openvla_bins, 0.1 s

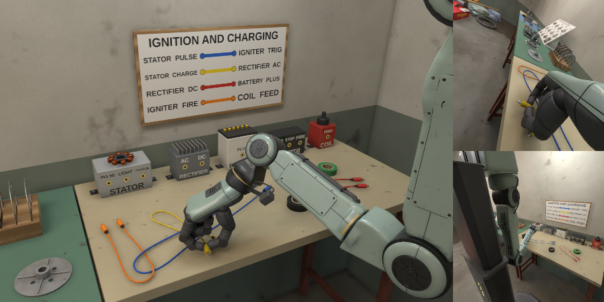R -47 220 837, -4 93 37, -100 -1 -9, 0, tips 22 45 127, 25 68 130, 8 54 77, -13 51 68. Base. Camera 562, 1 -91 -42

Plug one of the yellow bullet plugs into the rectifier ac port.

128 117 128 127 139 131 1 128 128 128 128 128 128 128 128 128 128 128 128 128 128 128
